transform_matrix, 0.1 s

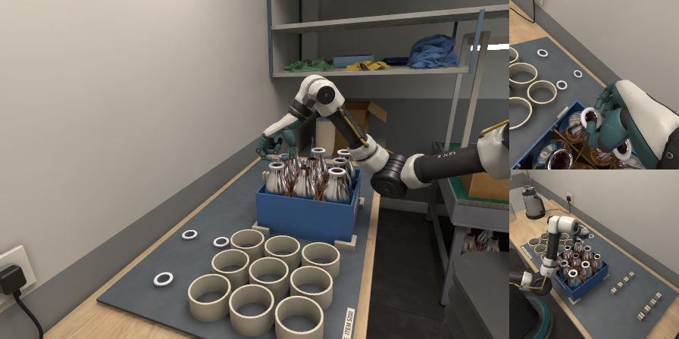R 523 -377 1118, 0 14 -99, 100 6 0, 12, tips 18 27 106, 18 66 108, 7 43 74, -10 40 66, -21 40 59. Base. Camera 408 422 1409, 20 -91 -36, -98 -20 -5
matrix: -0.057 0.998 -0.004 0.523 0.988 0.057 0.145 -0.377 0.145 0.005 -0.989 1.118; gripper: 0.012; thumb: 0.018 0.027 0.106; index: 0.018 0.066 0.108; middle: 0.007 0.043 0.074; ring: -0.010 0.040 0.066; little: -0.021 0.040 0.059
base: 0.000 0.000 0.000

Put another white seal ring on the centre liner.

matrix: -0.066 0.998 -0.005 0.524 0.985 0.066 0.158 -0.380 0.158 0.005 -0.987 1.127; gripper: 0.014; thumb: 0.017 0.025 0.106; index: 0.017 0.069 0.108; ring: -0.010 0.041 0.066
